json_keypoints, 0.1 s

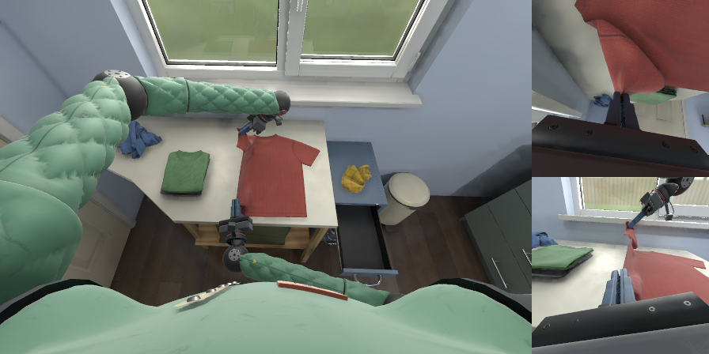R 515 114 848, 100 8 -4, 9 -95 28, 3. L 816 97 921, 2 70 -72, -100 4 0, 4. Base. Head 0 57. Camera 133 0 1637, 53 0 -85, 0 -100 0
{"right": {"points": [395.1, 104.2, 852.8, 513.5, 125.0, 844.3, 515.6, 102.8, 850.9]}, "left": {"points": [812.6, 12.8, 1006.5, 803.7, 97.0, 920.6, 827.3, 96.1, 920.6]}, "base": [0.0, 0.0, 0.000], "head": [-0.002, 1.001]}

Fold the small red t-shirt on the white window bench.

{"right": {"points": [394.7, 101.9, 850.1, 513.7, 120.4, 846.4, 515.2, 99.6, 849.7]}, "left": {"points": [812.9, 11.0, 1007.2, 805.8, 95.5, 921.7, 826.2, 94.8, 921.7]}, "base": [0.0, -0.1, 0.000], "head": [0.000, 1.000]}
